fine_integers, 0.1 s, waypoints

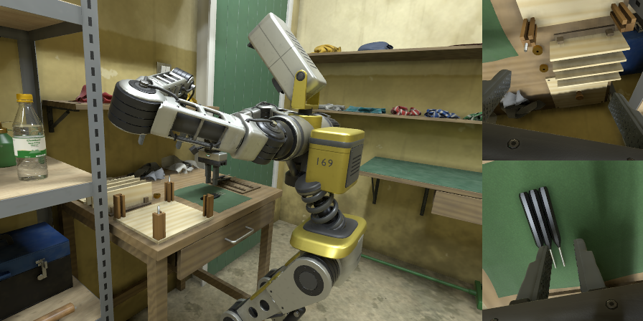R 392 17 860, 0 0 -100, 100 -2 0, 26. L 407 248 1034, 43 0 -90, 33 93 16, 110. Base. Camera -298 791 1182, 57 -79 -22, -80 -59 6
39216,1688,86007,22409,22007,-14,2626,40682,24801,103432,5087,26510,1226,11000,0,0,0

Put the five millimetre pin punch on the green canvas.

40010,-519,86148,22399,22022,-70,2626,40692,24761,103439,5089,26512,1233,11000,-1,-3,-2
